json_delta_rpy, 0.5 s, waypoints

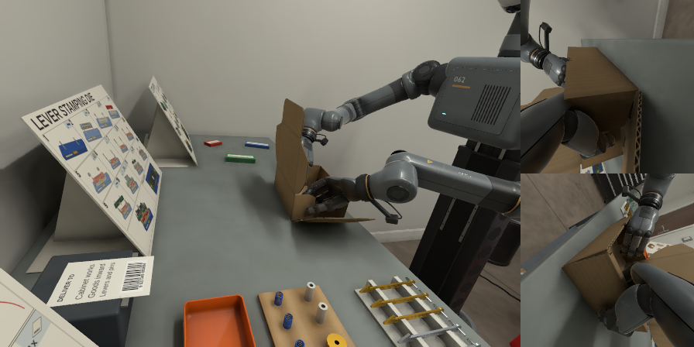R 626 -152 29, 45 -11 -88, 20 98 -2, 3, tips 17 39 121, 25 59 122, 6 59 123, -14 61 119. L 668 51 30, 78 -15 -60, 19 98 0, 0, tips 14 -41 122, 24 -57 125, 6 -54 125, -13 -52 121. Base. Camera 1036 575 369, -35 -86 -38, -94 33 11

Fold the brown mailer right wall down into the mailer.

{"right": {"position": {"x": 3.2, "y": -0.4, "z": -9.3}, "rotation": {"roll": 1.5, "pitch": 1.1, "yaw": -0.4}, "grip": 0.00, "thumb": {"thumb_x": 3.3, "thumb_y": 22.1, "thumb_z": -9.6}, "index": {"index_x": -0.9, "index_y": -10.4, "index_z": -3.8}, "middle": {"middle_x": 0.0, "middle_y": -7.4, "middle_z": -2.8}, "ring": {"ring_x": -0.4, "ring_y": -1.2, "ring_z": -0.6}}, "left": {"position": {"x": 2.2, "y": 2.7, "z": 16.5}, "rotation": {"roll": -0.2, "pitch": -0.6, "yaw": -0.1}, "grip": 0.12, "thumb": {"thumb_x": 1.0, "thumb_y": 9.1, "thumb_z": 0.3}, "index": {"index_x": 1.2, "index_y": -8.0, "index_z": -0.8}, "middle": {"middle_x": 0.0, "middle_y": -9.7, "middle_z": -0.8}, "ring": {"ring_x": -1.1, "ring_y": -9.2, "ring_z": 0.1}}, "base": {"forward": 0.1, "left": 0.0, "turn_left": 0.1}}
